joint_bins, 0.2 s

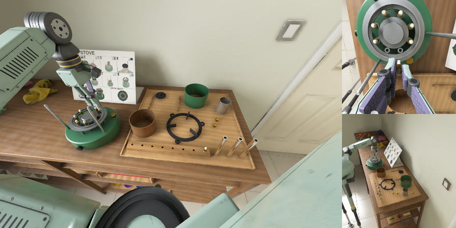R joints -57 108 71 92 70 107 82, 714 64 191, -1 -1 -100, 83 -56 0, 10. Torso joints 607. Base. Head -28 46. Camera 227 -38 507, 61 -33 -72, -47 -88 0

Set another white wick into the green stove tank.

128 123 133 125 134 125 134 13 128 128 128 128 128 128
